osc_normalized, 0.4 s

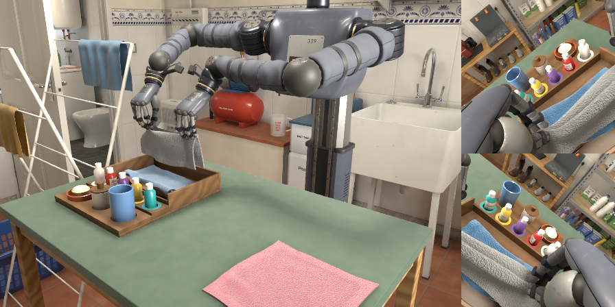R 433 -385 187, -6 10 -99, 99 11 -5, 0, tips 16 40 124, 21 54 126, 4 56 126, -12 50 119, -28 49 110. L 435 -213 187, -6 -10 -99, -99 13 5, 1, tips 17 -40 124, 21 -56 127, 5 -55 126, -13 -47 122, -28 -49 109. Base. Camera 1237 634 507, -73 -61 -32, -64 77 -1

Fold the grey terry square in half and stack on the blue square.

[0.019, -0.001, -0.103, 0.000, 0.000, 0.000, 1.00, 0.000, 0.000, 0.000, 0.000, 0.000, 0.000, 0.000, 0.000, 0.000, 0.000, 0.000, 0.000, 0.000, 0.000, 0.000, 0.021, -0.001, -0.103, 0.000, 0.000, 0.000, 1.00, 0.000, 0.000, 0.000, 0.000, 0.000, 0.000, 0.000, 0.000, 0.000, 0.000, 0.000, 0.000, 0.000, 0.000, 0.000, 0.000, 0.000, 0.000]
